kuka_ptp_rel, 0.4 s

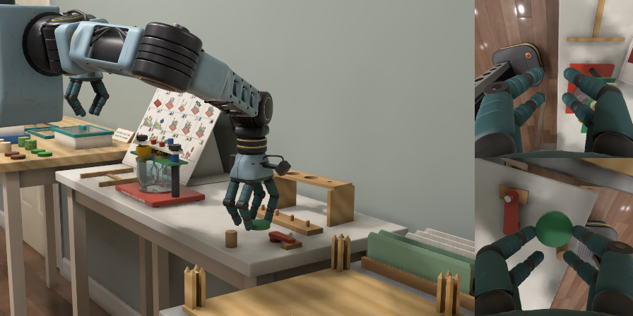R joints 100 97 -122 117 -102 71 19, 340 -429 63, 0 0 -100, -100 -6 0, 41, tips 18 -28 131, 19 29 131, -19 20 130, -19 -21 130. L joints 125 62 -121 122 -77 82 43, 398 236 222, 0 0 -100, 98 -20 0, 22, tips 19 19 131, 19 -19 131, -19 -19 131, -19 19 131. Torso joints 717. Base. Camera -625 -1356 430, 70 70 -18, 71 -71 0

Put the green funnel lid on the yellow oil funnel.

R: PTP_REL {A1 -0.39, A2 -10.98, A3 4.21, A4 9.10, A5 1.08, A6 3.89, A7 9.43}
R: GRIP(26.3)
L: PTP_REL {A1 0.05, A2 0.09, A3 0.00, A4 0.11, A5 -0.03, A6 0.02, A7 0.03}
